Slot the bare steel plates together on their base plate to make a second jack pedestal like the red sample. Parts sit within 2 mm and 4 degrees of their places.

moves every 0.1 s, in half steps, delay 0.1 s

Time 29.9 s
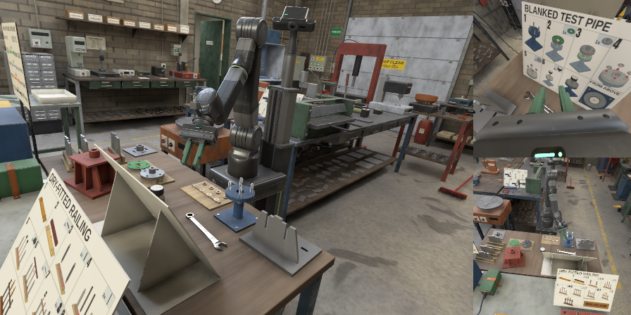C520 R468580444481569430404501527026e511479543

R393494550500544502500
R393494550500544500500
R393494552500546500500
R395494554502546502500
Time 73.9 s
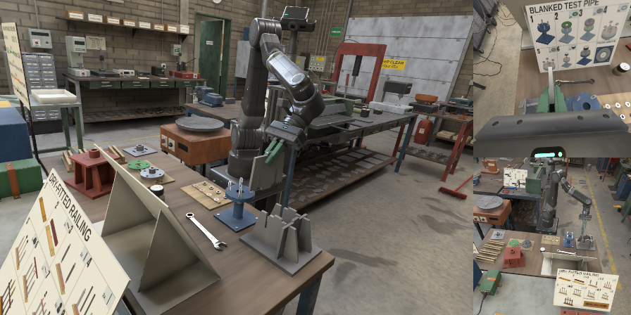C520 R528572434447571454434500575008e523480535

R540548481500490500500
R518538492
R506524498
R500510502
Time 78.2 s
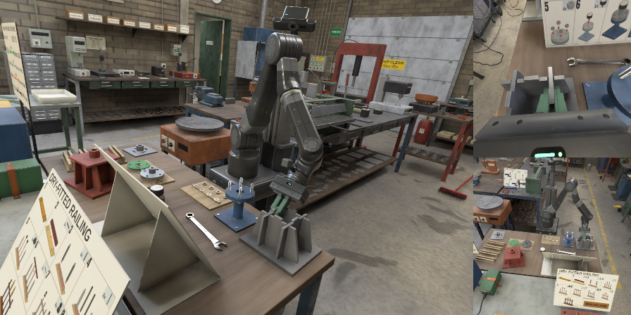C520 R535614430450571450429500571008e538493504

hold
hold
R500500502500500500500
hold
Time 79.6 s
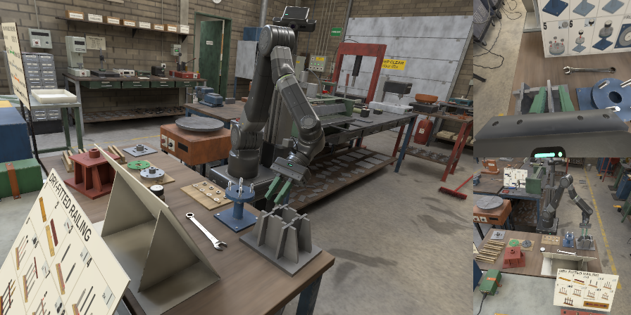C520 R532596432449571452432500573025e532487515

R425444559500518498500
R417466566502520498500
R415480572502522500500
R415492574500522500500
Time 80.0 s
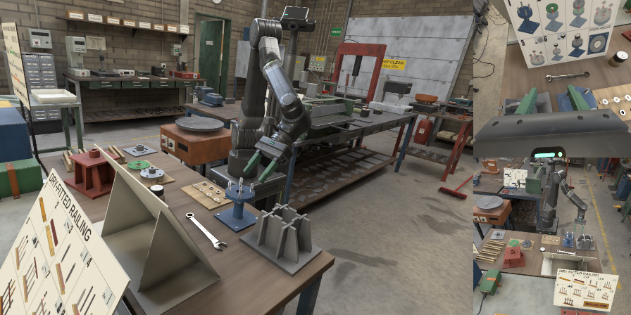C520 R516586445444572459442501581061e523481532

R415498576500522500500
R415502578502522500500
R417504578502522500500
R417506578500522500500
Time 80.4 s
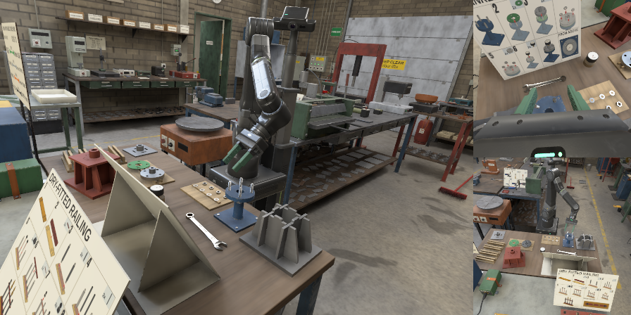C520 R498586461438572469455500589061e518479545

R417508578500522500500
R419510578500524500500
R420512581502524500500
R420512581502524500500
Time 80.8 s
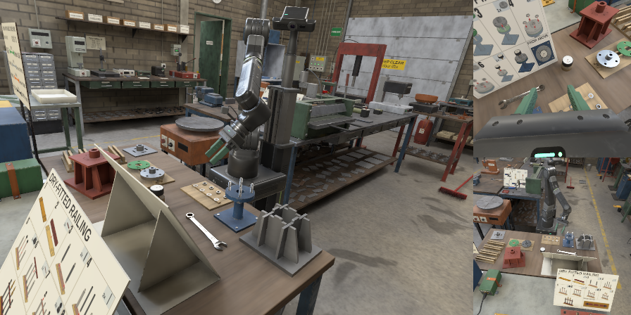C520 R481588478434573479471501596061e518478556

R422512581500522500500
R422512583500524502500
R424512585502524502500
R424512585502524502500
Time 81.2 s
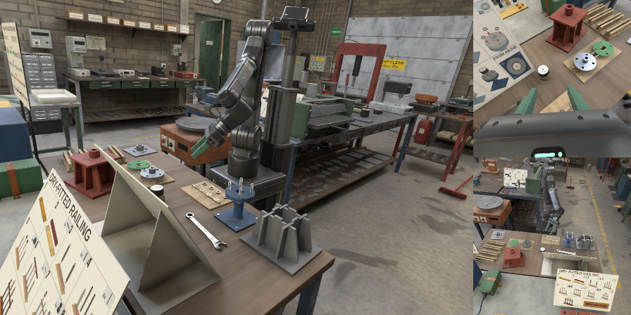C520 R464590496432573491488500599061e521479562

R424512585500524502500
R426512587502524500500
R428512587502524500500
R428512587502524502500
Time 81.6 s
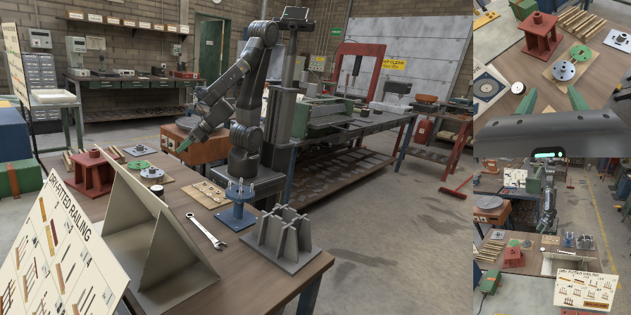C520 R448593514432573504505500600061e524479562

R430512587502524502500
R430510589502524500500
R430510589500524500500
R432510591500524500500
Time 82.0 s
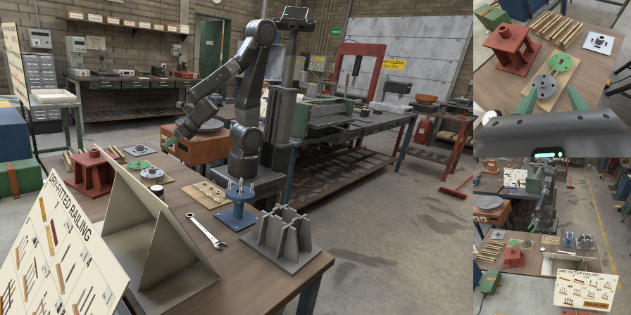C520 R434596533433573516522499597061e521478556

R432510591502522500500
R434510591502522500500
R434512591500522502500
R436512591500520502500
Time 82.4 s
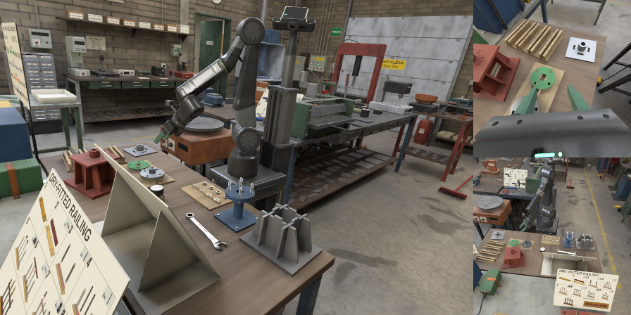C520 R420598552437573526538499592061e511479553

R438514593502520500500
R438514593502520500500
R438518591500520500500
R440522591500520502500
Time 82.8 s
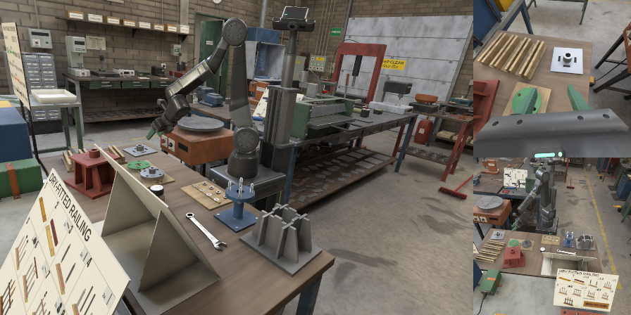C520 R407602572442573535551499586061e496480555

R440526591500518502500
R442532587502516502500
R447538579502516502500
R457542561500512502500
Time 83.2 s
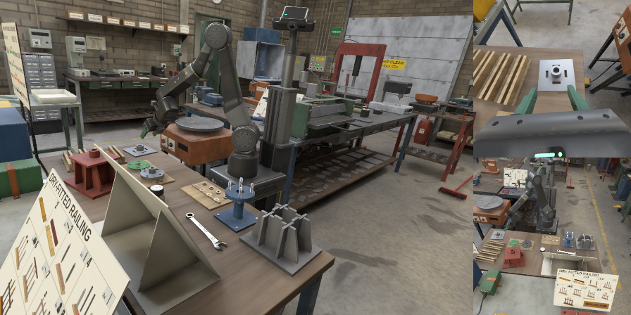C520 R395608592446573543562500579061e480485562

R469542543500508500500
R482534524
R490522510
R498510502
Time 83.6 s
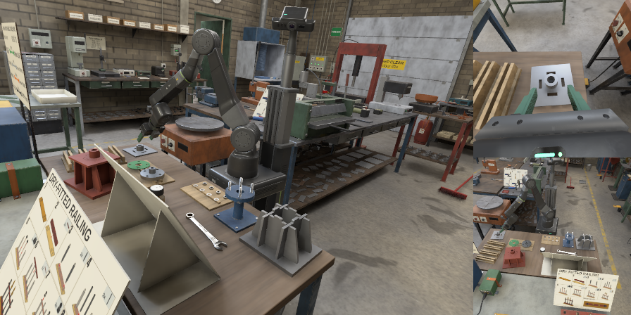C520 R389616600448573545566500575061e467492567

hold
R502500498
hold
hold
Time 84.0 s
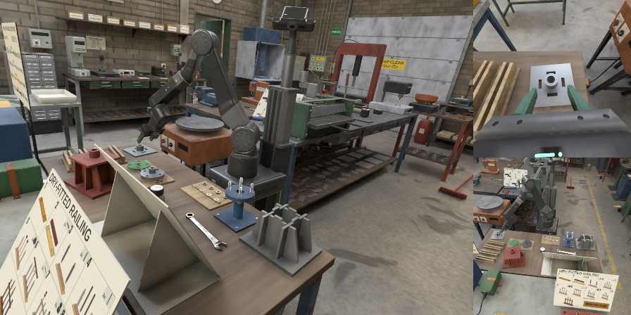C520 R388617600448573545566500575061e465492567

hold
hold
R502498498
R504498498
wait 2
R502498498
hold
R498504500
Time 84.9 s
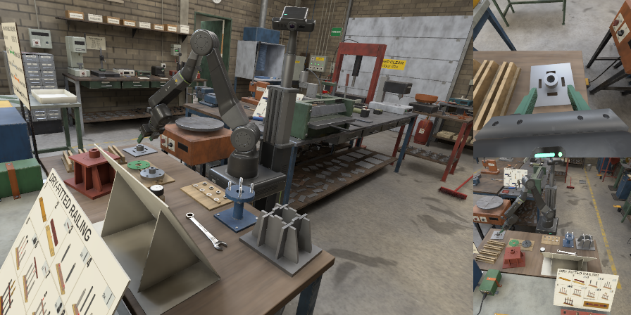C520 R389617600448573545566500575061e466492567

R492512506
R480524514500502502500
R470538523
R465546527
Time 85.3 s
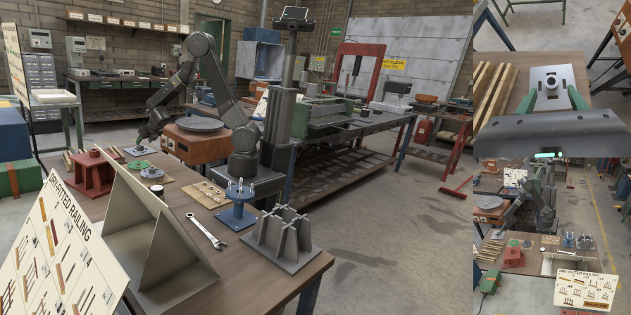C520 R385621602448572546566500575061e462495568

R468542525
R476532520
R486522514
R494512508
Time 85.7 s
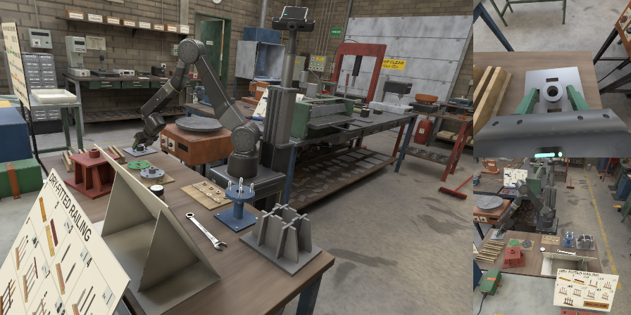C520 R379630607448572546566500575061e452502572

R498504504
hold
hold
R502498498502500500460
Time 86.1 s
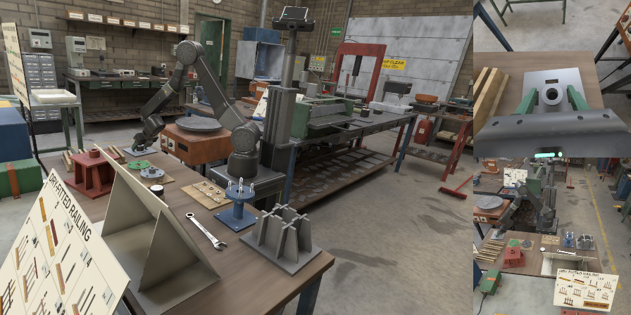C520 R378631608448572546567500575061e450504573

R502498498502500500460
R502498498500500500460
hold
R502498500500500500460
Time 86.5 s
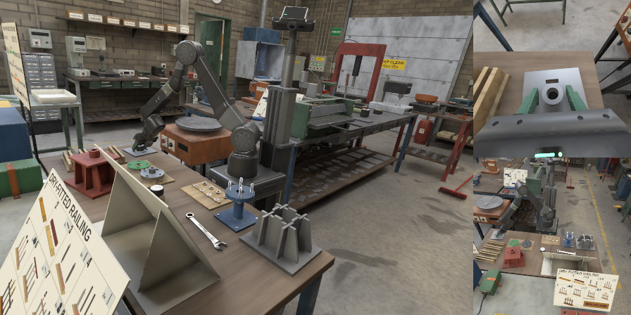C520 R378631608448572546566500575044e450504572

R502498500500500500462
hold
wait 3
R500486498
R502472498
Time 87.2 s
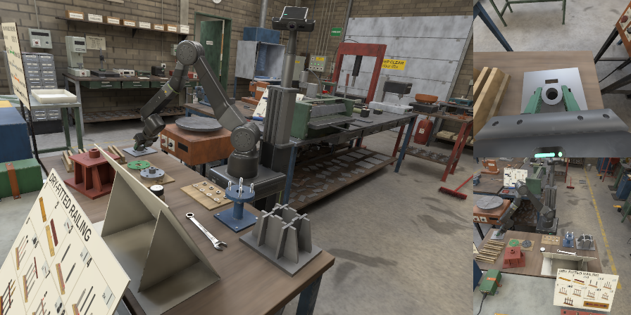C520 R378631608448572546567500575038e450504573

R514444492500498502500
R530426481500496502500
R549416459500494500500
R561424439500490500500
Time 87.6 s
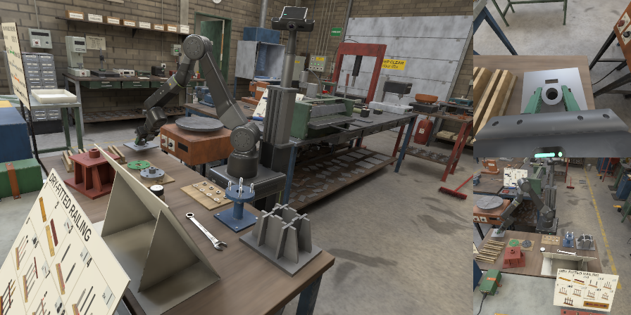C520 R382621605448573545565500576038e458498572

R565438423502488502500
R566450417502486502500
R566460413500486500500
R568464411500486500500
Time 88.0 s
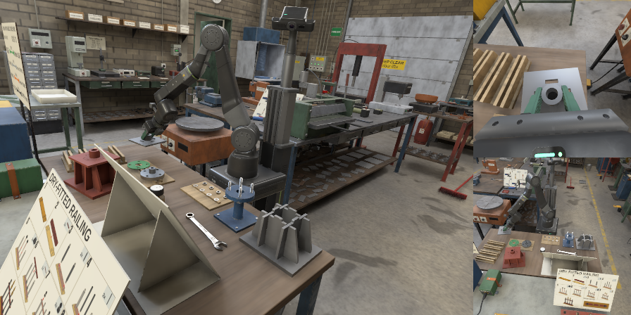C520 R395609589444573540558500582038e476487563

R568470409500486502500
R568472409500484502500
R570474409502484500500
R570476409502484500500
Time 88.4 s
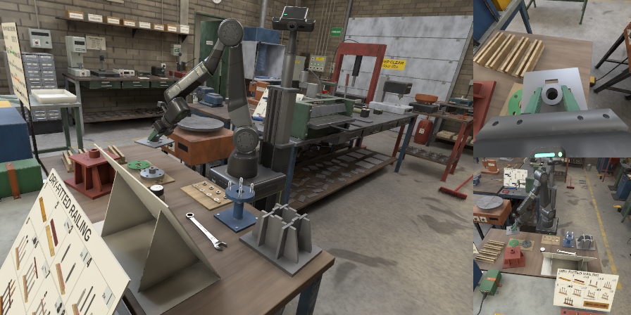C520 R409604570440573534549500587038e493481556

R570480409500484502500
R572480409500484502500
R574480409500482502500
R574482409500482502500
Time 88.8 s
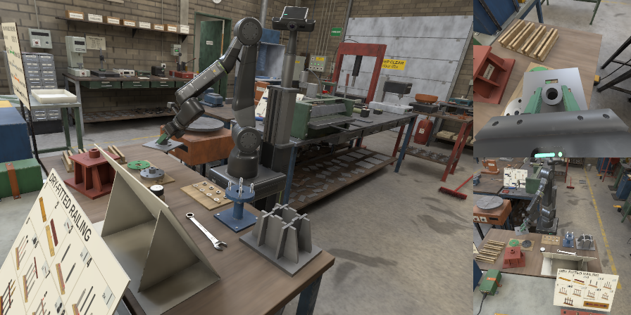C520 R424600551437572527538499592038e508479553

R574484411500482502500
R574482413500480502500
R576482415500480500500
R578482415500480500500
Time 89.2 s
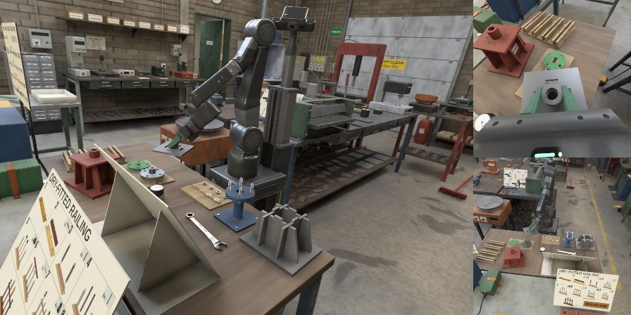C520 R440597532433572518525499597038e521478556

R578480415500480502500
R580480417500478502500
R582478420498478500500
R583476424498478500500
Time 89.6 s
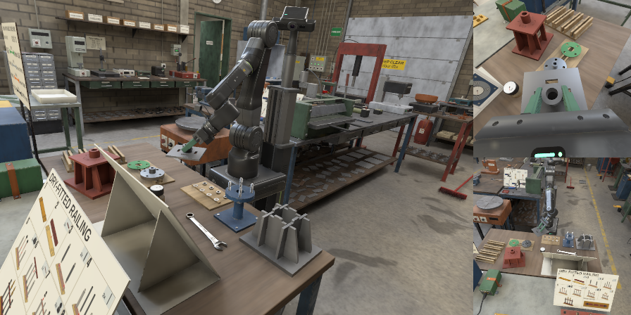C520 R457594514431572508510499599038e524479563

R585472426500478500500
R587472428500476500500
R589470432498476500500
R591468436498476502500
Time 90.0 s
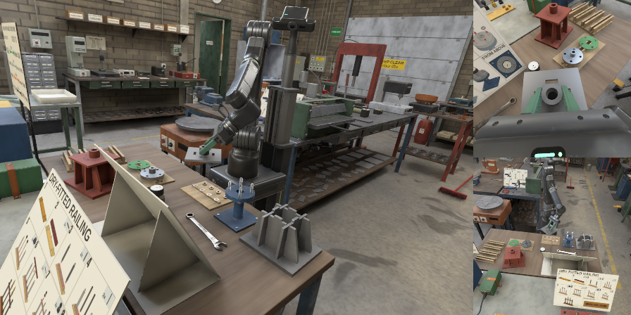C520 R476589499431573496494499600038e521479567

R593470438498476502500
R595476438500476500500
R597480438500476500500
R597484438500476500500
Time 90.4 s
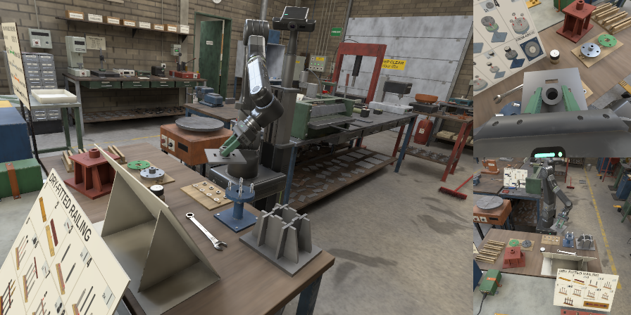C520 R496584486433573484476499597038e517479564

R599488438498476500500
R599490438498476500500
R601492440500476500500
R599494440500478500500
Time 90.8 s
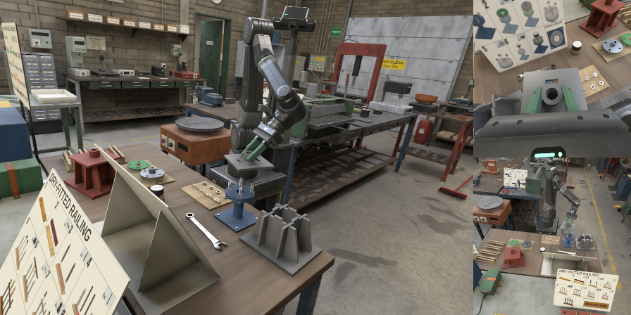C520 R517583473437573472459500591038e518478553

R599496440498478502500
R599498440498478502500
R599502440500478500500
R595508438500478500500
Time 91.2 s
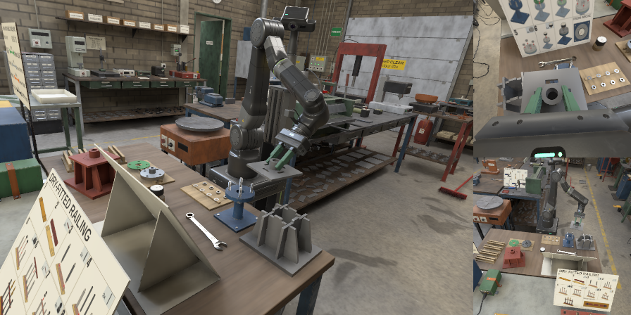C520 R538583460442573463445499584038e526480540

R589514434498478500500
R579522431498478500500
R551528437498484500500
R521532446498488502500
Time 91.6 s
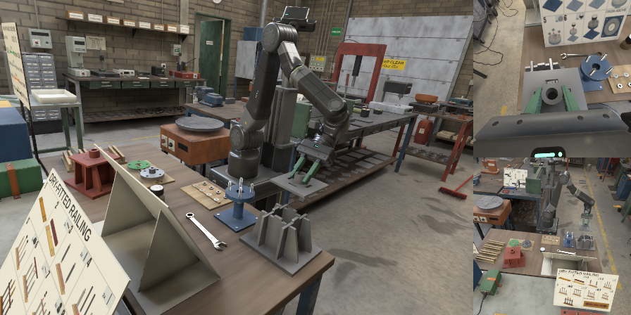C520 R556588445449573454433500574038e536484527

R499524464
R492512482
R492502494
hold
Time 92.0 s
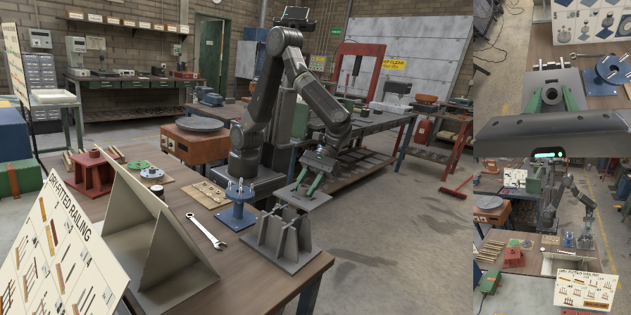C520 R556594438451573452430500572038e540487519

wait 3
R500492504
R498492504
hold
R498494504
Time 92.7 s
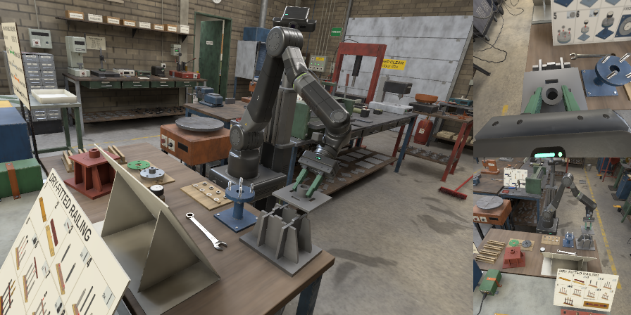C520 R556594438450572452430500572038e540487519

hold
hold
R492492496
R482494486
R469498469502500500500
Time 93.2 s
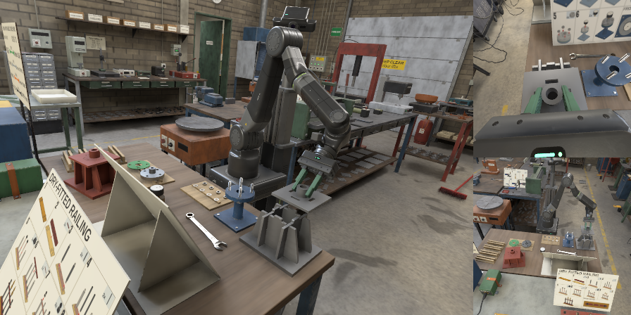C520 R555594438450572452430500572038e540487519

R459500459504500500500
R453504455504500500500
R457510457504500500500
R469514469506500500500
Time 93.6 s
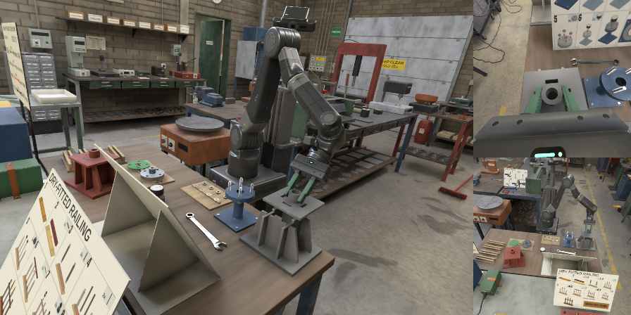C520 R547596429451574454430498572038e537488514

R482516484506500500500
R492510496
R500504502
R502496506
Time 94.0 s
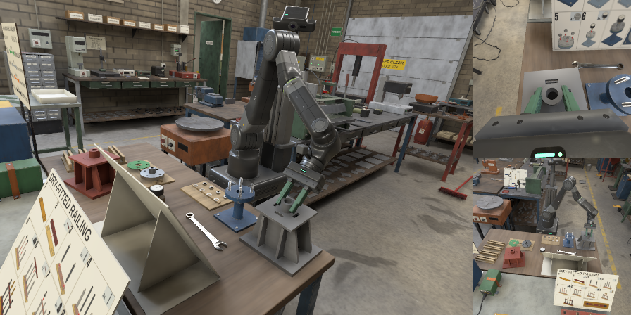C520 R542600424451576457430495572038e536490508

R502494510
R500496512
R500496510
R500496506
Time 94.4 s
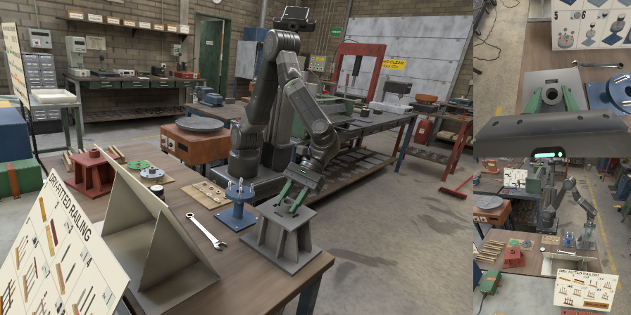C520 R542601425451576457430496571038e536490508

R500496504
R500498500500500500500
R500498498498500500500
R502496500
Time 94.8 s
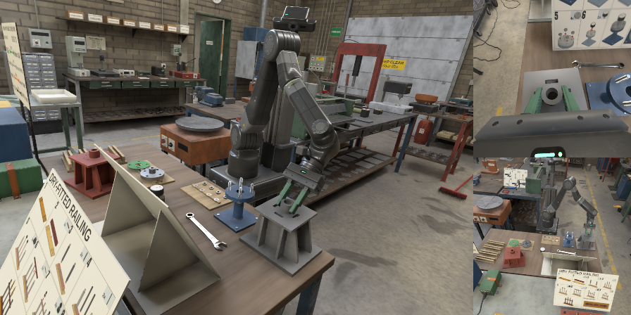C520 R543601425451575456430496571038e536491508

R502492504496500502500
R500492506
R496494506496500500500
R498498504494500500500
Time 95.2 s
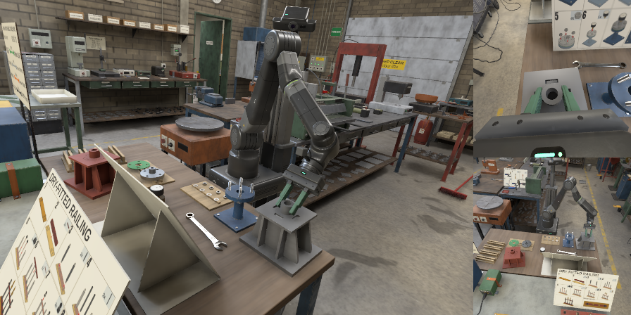C520 R543602425450574455430497571038e537491508

R500502504492500500500
R502500504494500500500
hold
hold
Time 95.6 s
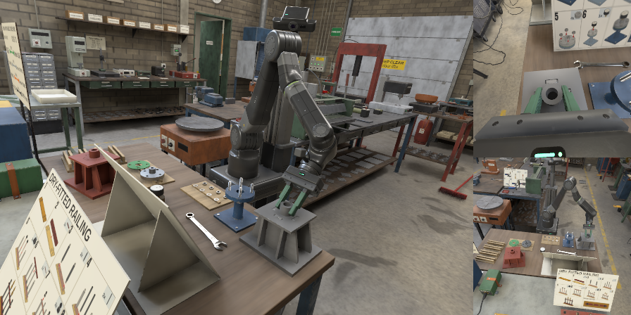C520 R542603425451572452430500571038e537491508

R500494504
R498498502498500500523
hold
R500500502500500500500
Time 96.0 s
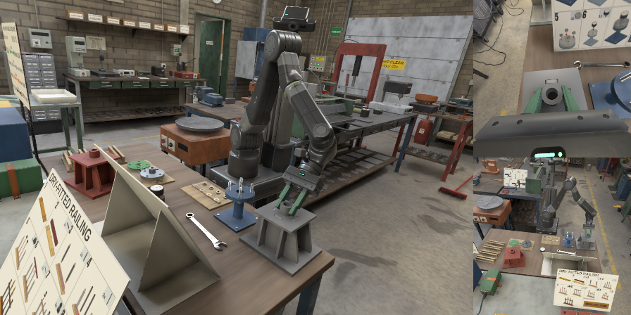C520 R542603425451572451430500571038e537491508

hold
hold
hold
R498498504
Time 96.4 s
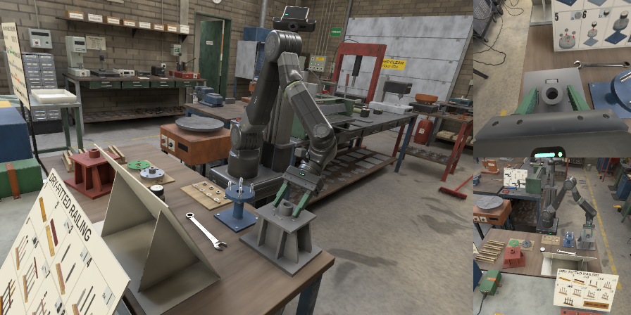C520 R543603425451572451430500571061e537491508

R500488504
R504476506
R510456514
R520438522
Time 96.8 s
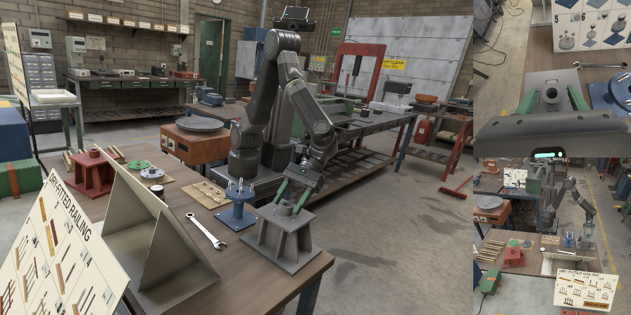C520 R543600426451572451430500571061e537490510

R529426533
R537426539
R537440539
R533456535
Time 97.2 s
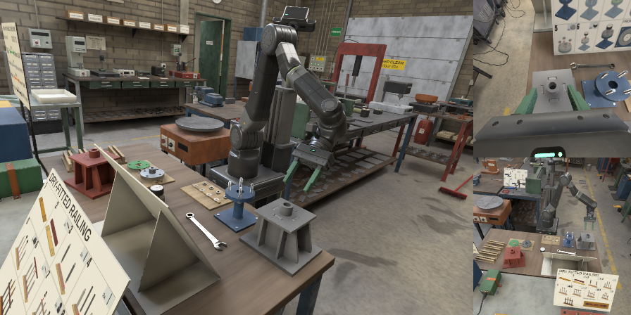C520 R550585433451572451430501571061e535485521

R524472524
R514482516
hold
hold
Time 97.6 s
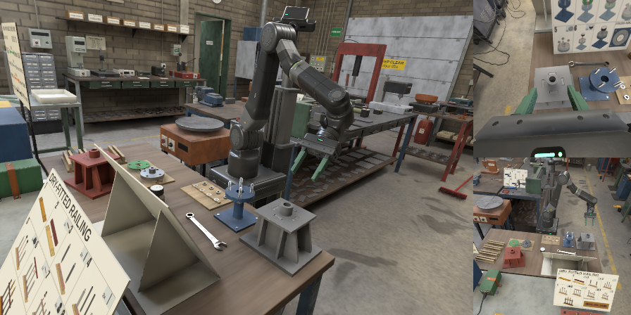C520 R555579438451572451430500571061e534483526

hold
hold
hold
hold
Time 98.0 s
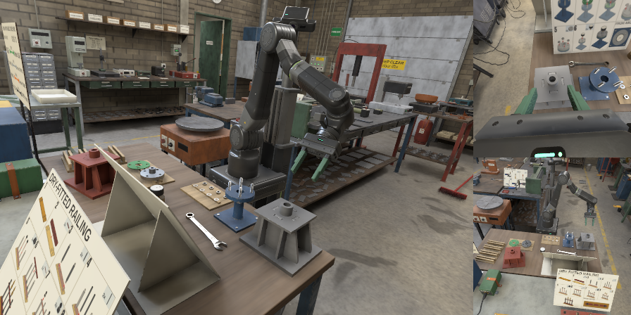C520 R555579438451572451430500571061e534483526

hold
hold
hold
hold
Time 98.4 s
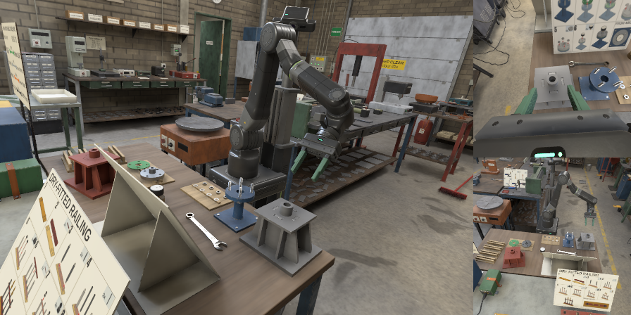C520 R555579438451572451430500571061e534483526

done
